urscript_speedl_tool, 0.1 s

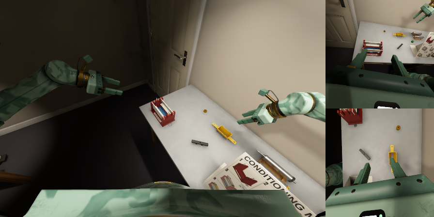R 411 458 319, -34 89 32, 73 3 68, 56. L -213 332 409, 76 56 32, 39 0 -92, 70. Base. Head 0 50. Camera 733, 0 77 64, 100 0 0

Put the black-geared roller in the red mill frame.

speedl(in_tool([-0.277, 0.079, 0.030, -0.08, -0.47, 0.19]), a=5) # right
rq_move(125) # right
speedl(in_tool([0.000, 0.000, 0.000, 0.00, 0.00, 0.00]), a=5) # left
rq_move(93) # left
set_base([0.000, 0.000, 0.00])
set_head([0.00, 0.00])
